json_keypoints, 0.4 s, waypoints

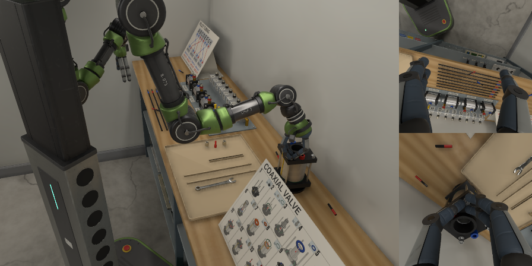R 454 -552 1045, -1 1 -100, -26 97 1, 0, tips 0 -9 145, 12 8 146, -12 6 143. L 413 320 1136, 0 0 -100, 42 91 0, 126, tips 0 75 145, 12 -74 147, -12 -74 147. Base. Camera -518 -900 1780, 65 52 -55, 63 -78 1
{"right": {"points": [455.0, -552.9, 1165.1, 456.8, -561.5, 1045.0, 451.6, -542.2, 1045.2], "thumb": [0.0, -9.1, 145.3], "index": [11.5, 8.2, 146.2], "middle": [-11.5, 5.8, 143.4]}, "left": {"points": [412.5, 320.0, 1256.3, 443.6, 386.2, 1136.3, 381.9, 253.8, 1136.2], "thumb": [0.0, 75.2, 145.4], "index": [11.5, -74.1, 146.5], "middle": [-11.5, -74.1, 146.5]}, "base": [0.0, 0.0, 0.000]}

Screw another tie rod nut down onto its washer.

{"right": {"points": [451.9, -551.0, 1167.8, 445.5, -559.4, 1047.8, 457.4, -542.7, 1047.8], "thumb": [0.0, -8.9, 145.2], "index": [11.5, 7.6, 146.2], "middle": [-11.5, 6.4, 143.7]}, "left": {"points": [413.8, 320.3, 1255.7, 444.8, 386.5, 1135.8, 383.1, 254.1, 1135.6]}, "base": [-0.1, -0.1, 0.000]}
